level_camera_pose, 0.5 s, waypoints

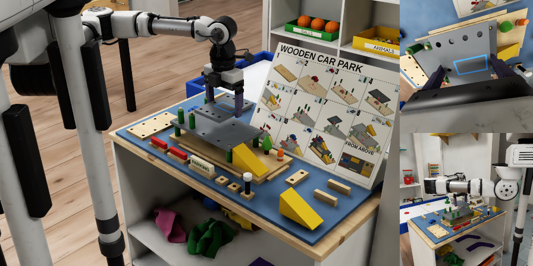R 43 608 1233, 0 100 0, 69 -1 -73, 99. Base. Camera 757, -2 49 87, 100 4 0
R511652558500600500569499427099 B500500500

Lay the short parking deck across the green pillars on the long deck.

R492650576500600500569500427089
